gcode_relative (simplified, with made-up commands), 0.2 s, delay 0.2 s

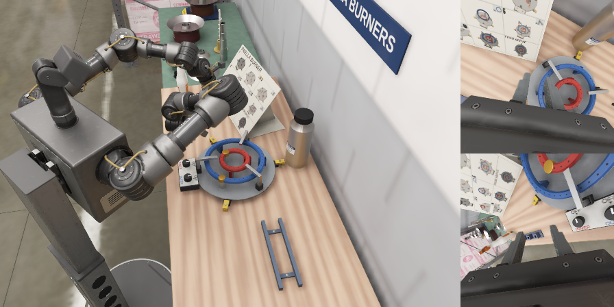R 495 -54 1130, 58 28 -77, -65 -41 -64, 48. L 699 -47 1187, 45 -22 -87, -44 -90 0, 27. Base. Camera -252 -913 2138, 53 46 -71, 65 -76 -1

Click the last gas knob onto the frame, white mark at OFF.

M2
